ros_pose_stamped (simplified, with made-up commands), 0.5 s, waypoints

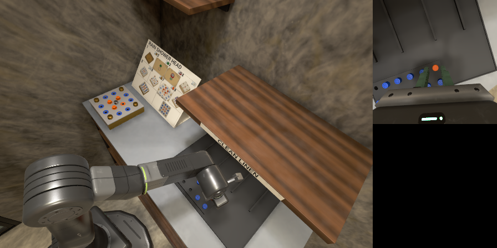R 497 -291 75, 26 -13 -96, -43 -90 0, 30. Base. Camera 216 -278 803, 52 32 -79, 63 -77 10
pose: {position: {x: 0.4973, y: -0.2911, z: 0.0746}, orientation: {x: 0.965, y: -0.215, z: 0.144, w: 0.034}}
gripper: {position: 0.0295}
base: {forward: 0.0000, left: 0.0000, turn_left: 0.000}

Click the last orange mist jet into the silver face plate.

pose: {position: {x: 0.4960, y: -0.2927, z: 0.0366}, orientation: {x: 0.965, y: -0.216, z: 0.144, w: 0.033}}
